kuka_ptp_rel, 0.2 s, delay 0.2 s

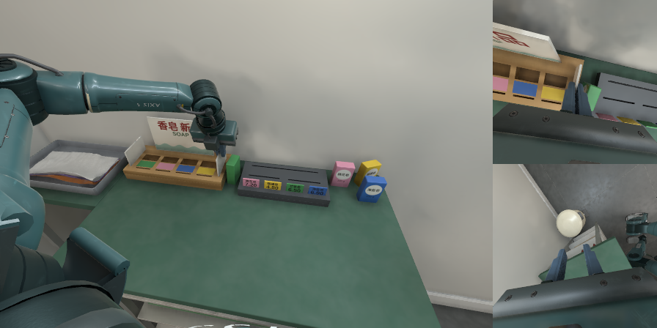R joints 84 57 -71 115 -99 102 147, 445 -263 184, 20 -8 -98, -98 3 -20, 32. L joints 105 64 -115 103 -106 66 63, 517 366 92, 34 12 -93, 34 -94 0, 3. Torso joints 347. Base. Head 30 40. Camera 103 42 485, 66 38 -64, 50 -87 0

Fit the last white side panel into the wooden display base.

L: PTP_REL {A1 -0.31, A2 -0.04, A3 -0.06, A4 -0.07, A5 -0.22, A6 -0.29, A7 0.11}
L: GRIP(3.5)
